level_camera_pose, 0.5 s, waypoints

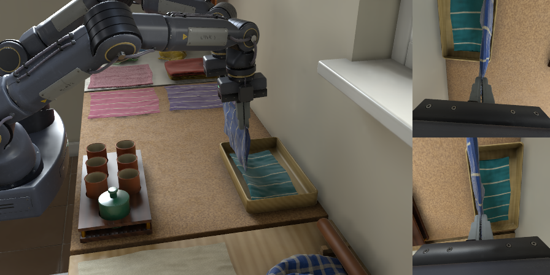R 85 498 1055, 6 100 1, 98 -6 18, 2. L 50 499 1237, 6 100 0, -98 6 -18, 2. Base. Camera 676, -1 45 89, 100 1 0
R521624514506600501598494518002 L513625559506600500402506482002 B500500500

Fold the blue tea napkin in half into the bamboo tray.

R531624504525597505595475519005 L522624549524597505405525482005
